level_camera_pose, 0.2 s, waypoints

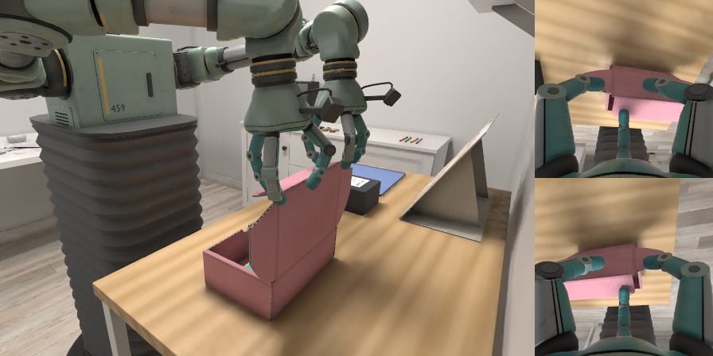R 30 168 428, 13 99 -2, -97 13 -22, 59, tips 0 -38 139, 32 19 139, -32 19 141. L 139 168 573, 6 99 -12, 5 -13 -99, 59, tips 0 37 139, 33 -19 139, -33 -19 141. Base. Camera 396, 0 33 94, 100 -1 0
R508542357513599498403513478059t500500500i500500500m500500500 L535542393506599488505487401059t500500500i500500500m500500500 B500500500

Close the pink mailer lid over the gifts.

R510545356504600509406507466059m501501501 L536545391493600494493494400060t500501500i500499500m500499501 B500499500
